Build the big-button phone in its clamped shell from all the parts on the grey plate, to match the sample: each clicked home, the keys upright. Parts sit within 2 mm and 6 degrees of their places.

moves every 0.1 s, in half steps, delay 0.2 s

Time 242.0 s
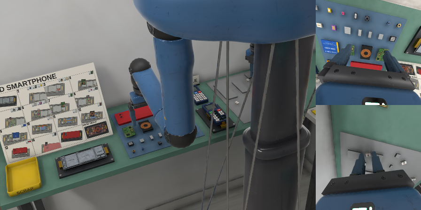C534 R591738648500600500569500428024e596677569 L467724563500600500406500467094e498685492

hold
R500500500500500500486
hold
hold
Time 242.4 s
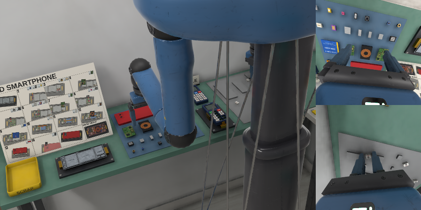C534 R591740648500600500569500428023e596677569 L467724563500600500406500467094e498685492

hold
R500500500500500500494
hold
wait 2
R500480500
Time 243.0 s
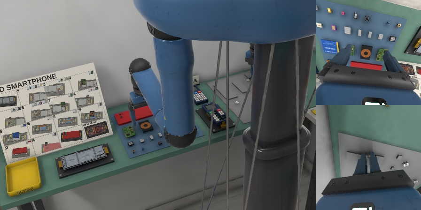C534 R591740648500600500569500428013e596677569 L467724563500600500406500467094e498685492

R498460496500502500500
R491452483500512500500
R481454468500522500500
R465468444500542500500
